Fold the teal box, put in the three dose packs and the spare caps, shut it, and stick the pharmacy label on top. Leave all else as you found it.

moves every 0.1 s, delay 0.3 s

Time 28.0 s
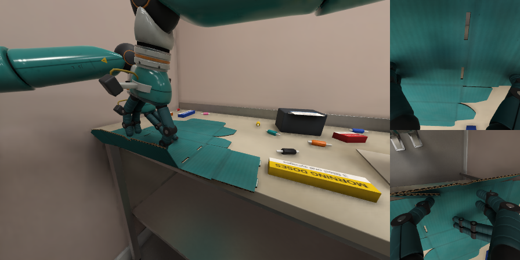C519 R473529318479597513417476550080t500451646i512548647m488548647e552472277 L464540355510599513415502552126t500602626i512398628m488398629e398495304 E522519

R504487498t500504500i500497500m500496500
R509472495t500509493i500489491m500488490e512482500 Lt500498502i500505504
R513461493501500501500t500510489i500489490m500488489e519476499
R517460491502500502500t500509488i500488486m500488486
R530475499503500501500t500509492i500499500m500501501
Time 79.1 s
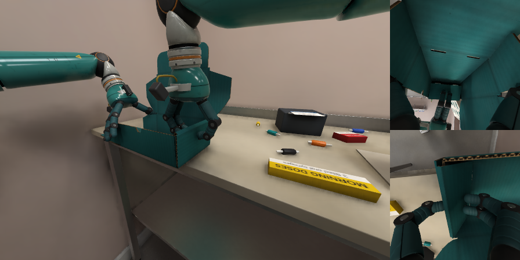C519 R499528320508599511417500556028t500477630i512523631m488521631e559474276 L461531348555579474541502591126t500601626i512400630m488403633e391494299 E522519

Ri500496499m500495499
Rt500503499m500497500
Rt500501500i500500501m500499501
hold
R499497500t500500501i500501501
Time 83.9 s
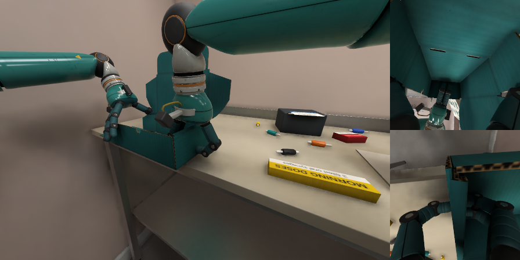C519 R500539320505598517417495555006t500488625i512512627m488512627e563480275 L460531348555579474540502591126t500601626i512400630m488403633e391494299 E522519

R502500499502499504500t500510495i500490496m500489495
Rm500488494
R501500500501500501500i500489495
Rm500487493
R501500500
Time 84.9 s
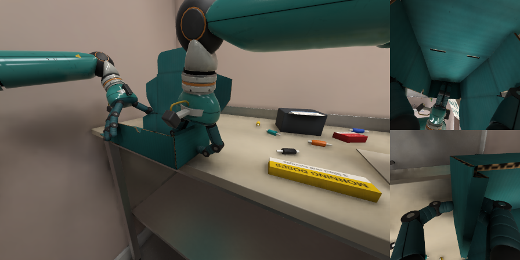C519 R500538319497597522417486553005t500490627i512512630m488512630e570480274 L461530348555579474541502591126t500601627i512400630m488403633e391494299 E522519

R499505501492501494500
R499506501493502495500
R499506501496501497500 Li500502501
hold
Rt500512493i500492496m500490495 Li500501501
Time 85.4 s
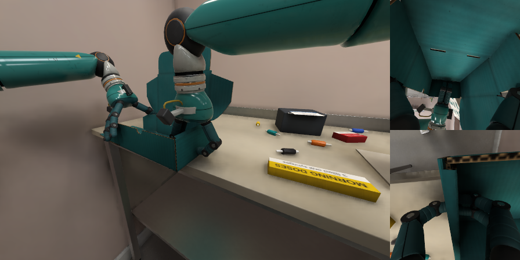C519 R500539319507599510417501556004t500489628i512511629m488511629e561479276 L461531348555579474541501591126t500600627i512400630m488403633e391494299 E522519

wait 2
R500507500498501499500
R500508500497501499500
R500509501497500499500
R500510500497500499500
R500511500496501498500
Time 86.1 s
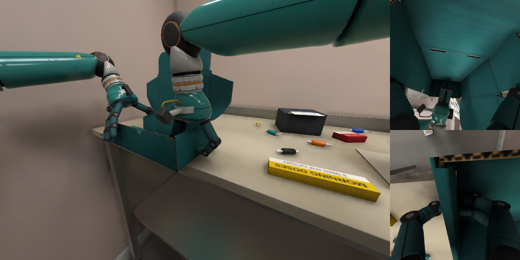C519 R500539319510599506418505557004t500489628i512510629m488511628e558478276 L461531348555579474541501591126t500600627i512400631m488403633e391494299 E522519

R500512500
R500512500
R500512500498500500500
hold
hold
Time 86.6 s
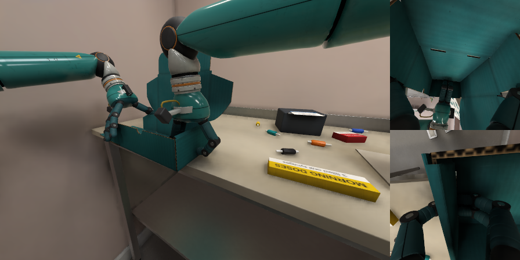C519 R500540319512599502418509557005t500488627i512510628m488510627e555478276 L461531348555579474541502591126t500600627i512400631m488403633e391494300 E522519

R500509500503500501500 L494498503t500498502i500501500
R500508500507500503500 L489491505t500499501i500501500
R500506500508499505500 L485484503t500501499i500499499m500499499
R500505500508499505500 L483480500t500502498
R500503500508499505500 L480480493499501500500i500498498m500496497e488490492
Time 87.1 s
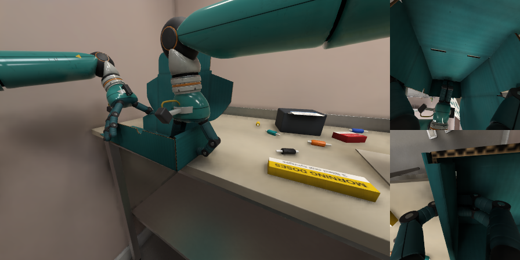C519 R500540319512599501418509556005t500488627i512510628m488510627e556479276 L461530348555579474541502591126t500600627i512400631m488403633e391494300 E522519

R500502501509499505500 L481480487500503500500i500498499m500496497
R499501501509499505500 L494484480501509500500i500498499m500496497
R500500500508499505500 L509487475502515500500
R500500500505499503500i500490495m500489494 L521492473503518499500t500501499
L526494473503519499500m500499499
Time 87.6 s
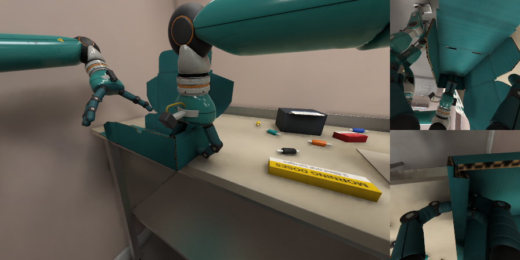C519 R500539319503598517417493555004t500489627i512511629m488511629e566480274 L452521346554579472542503591126t500601626i512400630m488401631e385488297 E522519

L530497475502519499500e513501511
L533499478501518499500i500500499e518499515
L536501480500516499500
L537503481500515498500e524505517
L536504482500513498500e522502515
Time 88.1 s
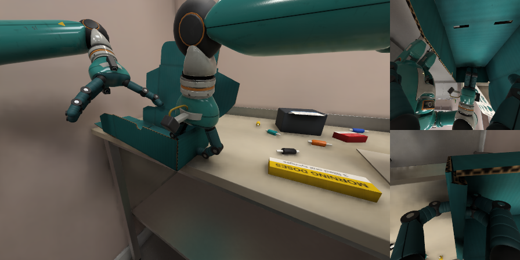C519 R500539319498596526417484553004t500489628i512511629m488511630e570481273 L461515331544581461569498572126t500601626i512398629m488398629e388487299 E522519

L532504483500510499500i500497498e521504513
L527506485500505499500e517507508
L521508487500502499500
L511505493
hold
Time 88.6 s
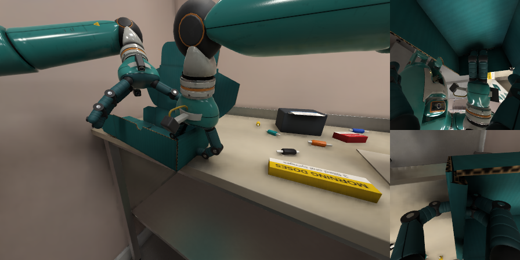C519 R500539319497597526417484553004t500489628i512511629m488511630e570481273 L480516320534580451585496552126t500601626i512400630m488398629e401489308 E522519

L500501500
Ri500491495m500489492
hold
hold
Rt500508496i500494497m500491494 L502504499
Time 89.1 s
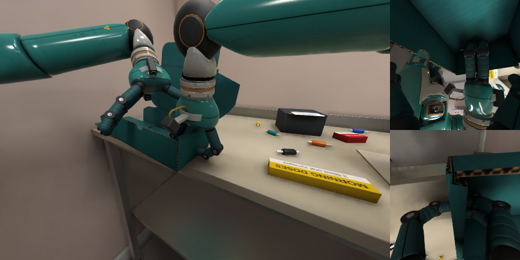C519 R500539319497597526417484553004t500489628i512511629m488511630e570481273 L485519316533580450586495550126t500601626i512397628m488398629e404491309 E522519

Rt500506497i500496498m500493495 L503508498
Rt500504498i500497499m500494496 L503509498
Rt500503499i500498499m500495496 L501508499
Rt500502500i500498500m500495497 L500507500
Rt500501500m500496497 L500507500
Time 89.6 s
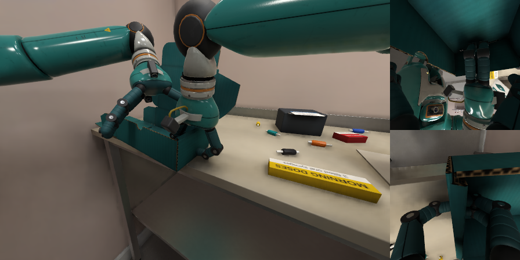C519 R500539319497597526417484553004t500489628i512511629m488511630e570481273 L486520316534580450586495550126t500601626i512397628m488398629e404492308 E522519

L500507500
Rt500501500i500498499 L500507500
Rm500496497 L500509500t500502499
L500510500
Rt500501501
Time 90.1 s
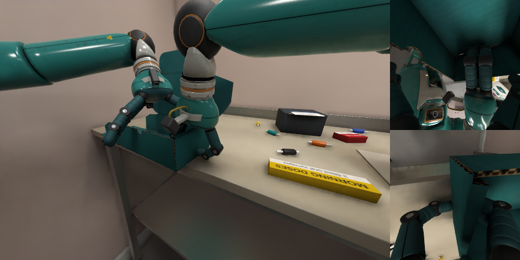C519 R500539319497597526417484553006t500489628i512512630m488512630e570481273 L487524316534580450586495550126t500601626i512397628m488398629e404494308 E522519

Rm500497498
hold
Rt500501500i500499500
L500506500
L499508501
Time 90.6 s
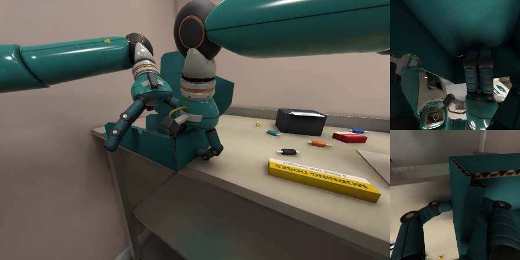C519 R500540320497596526417484553006t500488629i512512630m488511630e570481273 L487525316536580452586491550126t500603625i512397628m488398629e403495307 E522519

L499510501
L499512501t500499501
L499513501
hold
hold
L498510500
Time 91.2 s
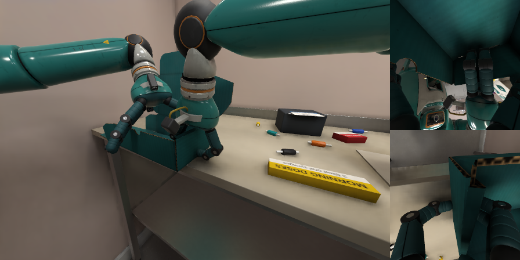C519 R500540320497596526417483553006t500488629i512512630m488512630e570481273 L487526316537580453586489549126t500603625i512397628m488398629e402496307 E522519

Lt500498501
Rm500498499
Rt500501500i500499500m500499500
Rt500499500i500501500m500501500 Lt500498501
Rt500498500i500502500m500502500
hold
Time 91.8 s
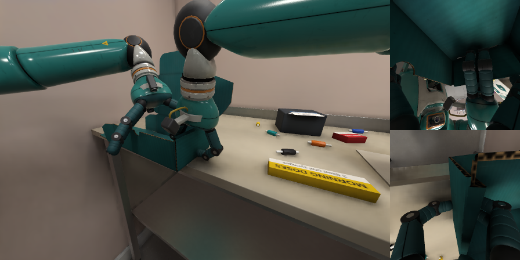C519 R500540320497596526417483553007t500488629i512512630m488512630e570482273 L487526316538580453586487549126t500602625i512397628m488398629e402496306 E522519

hold
Lt500499501
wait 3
Lt500498502
R501500502
hold
R501501502 Lt500497502
hold
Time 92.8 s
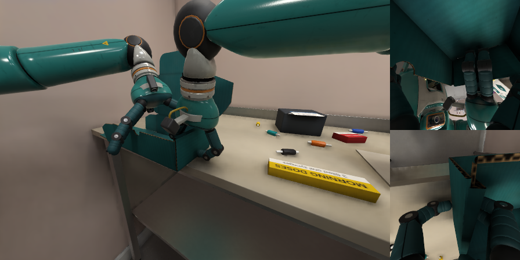C519 R500539319497596526417483553011t500486629i512514631m488514631e570481273 L487526316538580453586487549126t500603625i512397628m488398629e402496306 E522519

hold
Rt500504500i500496500m500496500
Rt500505500i500495500m500495500 Lt500497502
Rt500505500i500495500m500500499
Rt500501499i500499499m500499499
Rt500503497i500497497m500496498
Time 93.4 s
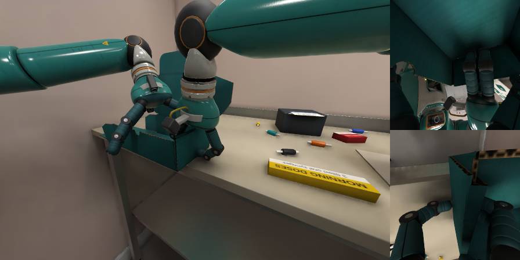C519 R500539320497596526417483553009t500487629i512514631m488514631e570481273 L487526316538580453586487549126t500602625i512397628m488398629e402496306 E522519

Rt500506495i500494496m500493497
hold
Rt500507496i500494497m500494497 Lt500497503
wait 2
Rt500503498i500497499m500497499 Lt500496503
Rt500500499i500499500m500499500
Rt500498500i500501500m500501500
Rt500497500i500503500m500503500 Lt500496503
Rt500496500i500504499m500504499
Rt500495500i500505500m500505500
Lt500496503
Ri500502500m500502500
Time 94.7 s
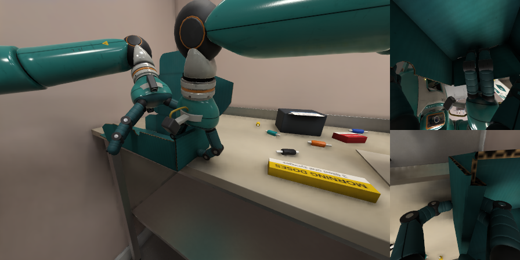C519 R500539320497596526417483553008t500487629i512512631m488513631e570481273 L487526316538580453586487549126t500603625i512397628m488398629e402496306 E522519

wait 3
Rt500499500 Lt500495503
hold
hold
R499500501 Lt500496503
R499499500
R498499500501500501500
R498499499
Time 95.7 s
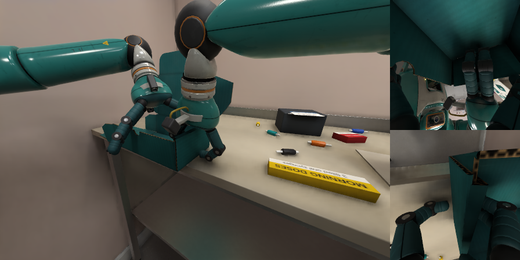C519 R500539320497596526417483553019t500481629i512517630m488518630e570481273 L487526317538580453586487549126t500602625i512397628m488398629e402496306 E522519

R496497495502499503500
R491491488504498506500
R489485485506497509500
R492479488509496513500
R497475493510496516500e531502489
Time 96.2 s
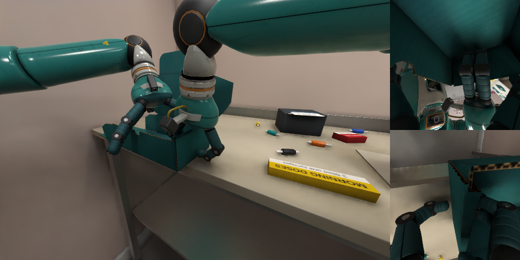C519 R499538318495596528417480552019t500481629i512518630m488518630e571482273 L487526317538580453586487549126t500602625i512397628m488398629e402496306 E522519

R500473497510496516500 Lt500496504
R505475496509496514500
R514481491507497511500 Lt500496504
R518487491508494506500
R518494494512487500500
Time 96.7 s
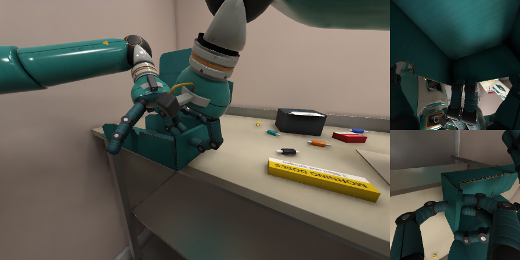C519 R495527313473587541421456542019t500481629i512518630m488518630e584483268 L487526317538580453586487549126t500602625i512397628m488398629e402496307 E522519

R515500497514481495500
R513502499515479492500
R512502500516479491500 Lt500494505
R512503500516479491500
R512503501515480491500
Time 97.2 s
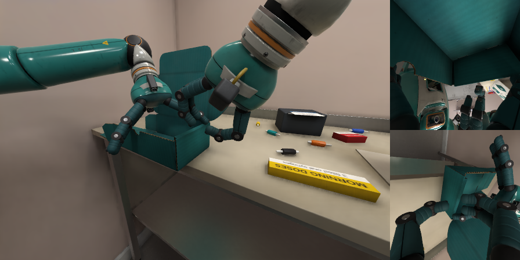C519 R503519309455574551420442515019t500481629i512518630m488518630e600484258 L487526316538580453586488549126t500603625i512397628m488398629e402496307 E522519

R512502501515480492500
R512502501516479492500 Lt500494505
R512503501516479491500e514484487
R512502501516480491500 Lt500493505
R512502501516480491500
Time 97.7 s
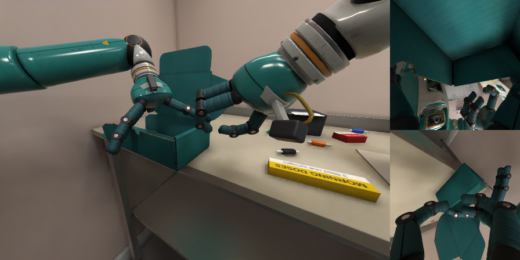C519 R509520308446566553416458466019t500481629i512518630m488518630e610480250 L487526316538580453586488549126t500603625i512397628m488398629e402496306 E522519

R512502501515479491500
R512502501515479491500
R509501502513484493500
R504500501
hold
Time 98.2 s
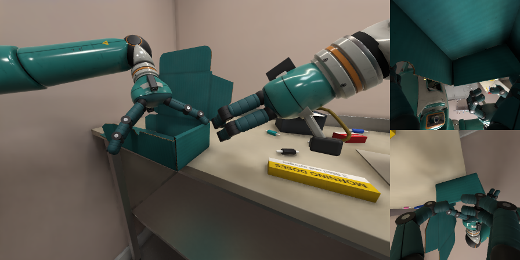C519 R515521308437560548433488427019t500481629i512518630m488518630e616471244 L487526317538580453586488549126t500602625i512397628m488398629e402496307 E522519

R500501501
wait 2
Lt500494505
R499501501
hold
R500501501500499500500
hold
